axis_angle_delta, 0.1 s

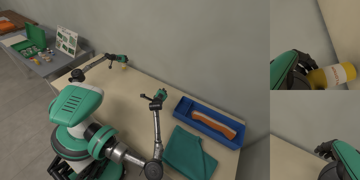R 585 -280 1004, 40 27 -87, 91 1 42, 91, tips 15 -6 124, 21 100 126, 4 100 125, -13 100 122, -28 98 106. L 860 289 926, 69 34 -64, -45 89 0, 42, tips 16 -19 124, 21 -76 125, 4 -77 125, -12 -70 122, -28 -73 109. Base. Camera -26 -515 1761, 55 40 -74, 60 -80 1

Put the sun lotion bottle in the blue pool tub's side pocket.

right position: 0.0 0.0 0.0; gripper: 9.1; thumb: 0.0 0.0 0.0; index: 0.0 0.0 0.0; middle: 0.0 -0.1 0.0; ring: 0.0 0.0 0.0; little: 0.0 0.1 0.0
left position: -0.9 -1.4 1.9; rotation: 0.81 -0.53 -0.25 0.1; gripper: 2.7; thumb: 0.0 -1.6 -0.3; index: 0.0 0.9 -0.2; middle: 0.0 0.7 -0.1; ring: 0.0 0.0 0.0; little: 0.0 0.0 0.0
base: 0.0 0.0 0.0
